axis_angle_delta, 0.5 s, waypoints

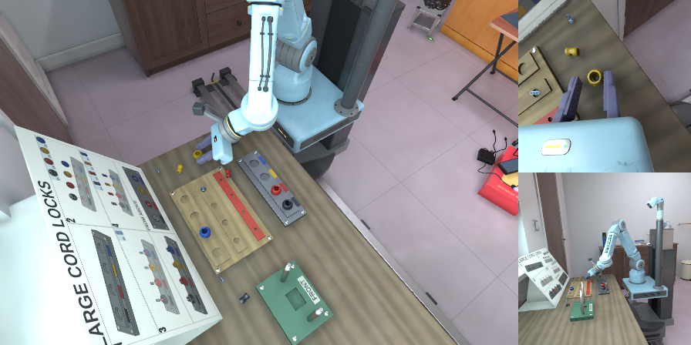R 513 187 25, 70 -33 -63, -43 -90 -1, 34. Base. Camera 682 671 695, -32 -43 -85, -83 55 4

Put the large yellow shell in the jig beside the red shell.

position: 0.4 0.0 -0.4; rotation: 0.68 -0.69 0.27 0.1; gripper: 1.9
